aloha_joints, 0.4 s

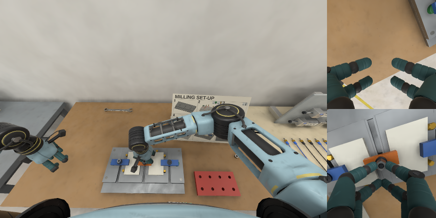R joints 72 0 -104 96 70 -79 27, 301 93 83, 0 0 -100, 28 96 0, 11, tips 18 -14 130, 19 13 131, -19 6 127, -19 -5 128. L joints 82 115 -100 129 -99 75 -110, 273 450 161, 0 0 -100, -58 -82 -1, 29, tips 19 23 109, 19 -23 109, -19 -23 109, -19 23 109. Torso joints 822. Base. Head 0 50. Camera 130 3 668, 64 0 -76, 0 -100 0
[1.436, 2.002, -1.747, 2.254, -1.727, 1.301, -1.916, 0.26, 0.019, 0.023, 0.109, 0.019, -0.023, 0.109, -0.019, -0.023, 0.109, -0.019, 0.023, 0.109, 1.255, -0.007, -1.807, 1.684, 1.222, -1.382, 0.476, 0.10, 0.018, -0.014, 0.130, 0.019, 0.013, 0.131, -0.019, 0.006, 0.127, -0.019, -0.005, 0.128, 0.822, 0.000, 0.000, 0.000, -0.001, 0.868]

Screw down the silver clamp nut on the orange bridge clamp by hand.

[1.436, 2.003, -1.747, 2.255, -1.728, 1.301, -1.916, 0.26, 0.019, 0.023, 0.109, 0.019, -0.023, 0.109, -0.019, -0.023, 0.109, -0.019, 0.024, 0.108, 1.136, 0.057, -1.727, 1.770, 1.105, -1.493, 1.557, 0.00, 0.018, 0.000, 0.124, 0.019, -0.009, 0.120, -0.019, -0.006, 0.121, -0.019, 0.006, 0.122, 0.822, 0.000, 0.000, -0.001, 0.000, 0.868]
